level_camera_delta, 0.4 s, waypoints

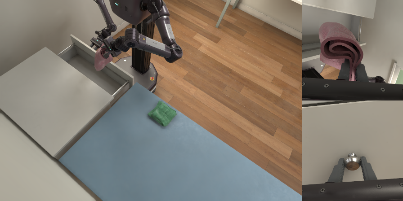R -401 1270 1160, -59 26 -77, -80 0 61, 34. L -204 903 854, -59 67 45, -53 -74 41, 10. Base. Camera 1940, 8 87 49, 100 -9 0

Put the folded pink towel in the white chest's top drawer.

R519499525500500500489 L500500501499499500495 B500500500
